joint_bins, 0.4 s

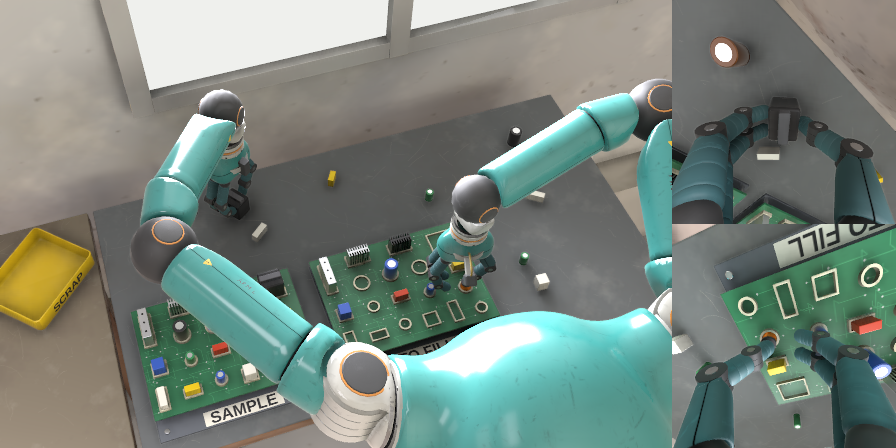R joints 131 45 -89 125 100 -75 25, 343 -8 56, 1 -1 -100, 14 99 -1, 21, tips 0 -19 143, 12 19 147, -12 19 147. L joints 115 74 -89 77 -78 81 -19, 601 342 40, 0 0 -100, 70 -72 0, 28, tips 0 22 145, 12 -23 146, -12 -23 146. Torso joints 364. Base. Camera -328 350 1289, 55 -12 -83, -20 -98 1

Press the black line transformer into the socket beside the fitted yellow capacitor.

128 128 128 128 128 128 128 49 128 126 130 128 128 128 128 128 128 128 128 128 127 128 128 128 27 128 128 128 128 128 128 128 128 128 128 128 128 128
